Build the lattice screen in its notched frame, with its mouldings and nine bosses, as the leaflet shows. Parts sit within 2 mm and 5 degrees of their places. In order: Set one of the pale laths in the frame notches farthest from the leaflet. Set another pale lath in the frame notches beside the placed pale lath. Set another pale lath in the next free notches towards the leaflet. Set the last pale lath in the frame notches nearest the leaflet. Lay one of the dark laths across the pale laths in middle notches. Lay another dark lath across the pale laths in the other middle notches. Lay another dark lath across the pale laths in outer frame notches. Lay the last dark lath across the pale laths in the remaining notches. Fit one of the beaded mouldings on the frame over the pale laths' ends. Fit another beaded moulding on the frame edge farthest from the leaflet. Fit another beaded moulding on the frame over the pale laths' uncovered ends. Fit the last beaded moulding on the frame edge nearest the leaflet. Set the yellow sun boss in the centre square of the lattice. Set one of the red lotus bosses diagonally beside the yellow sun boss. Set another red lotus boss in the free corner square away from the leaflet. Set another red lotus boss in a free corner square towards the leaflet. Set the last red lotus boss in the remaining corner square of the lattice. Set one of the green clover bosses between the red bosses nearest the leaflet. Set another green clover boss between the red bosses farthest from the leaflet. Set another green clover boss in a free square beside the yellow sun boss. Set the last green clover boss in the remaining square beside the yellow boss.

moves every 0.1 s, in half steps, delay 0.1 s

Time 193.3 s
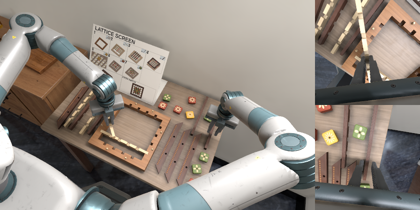C558 R579726357500600500591500458025e581611285 L460719360494600497591507541011e394629404

L625512449497416502500
L619522451497420502500
L605532457497430502500
L577538466497448500500
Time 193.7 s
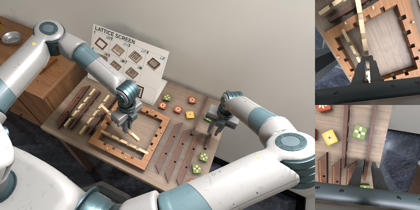C558 R579726357500600500591500458025e581610286 L480721353493599492563510577011e413632399

L547538479499468498500
L520528490500484497500
hold
hold
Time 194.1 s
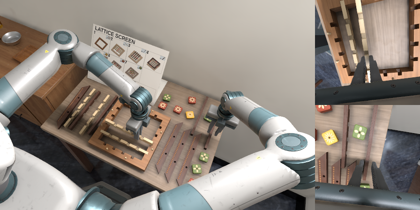C558 R579726357500600500591500458025e581610286 L490727348495599490543511589011e421638395

hold
hold
L498504501
L498508501
L496508501
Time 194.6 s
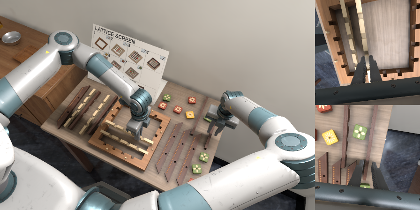C558 R579726357500600500591500458025e581610286 L490727348496599490542511590011e422638395

L496506501
L494502502
L492502503
L494502505
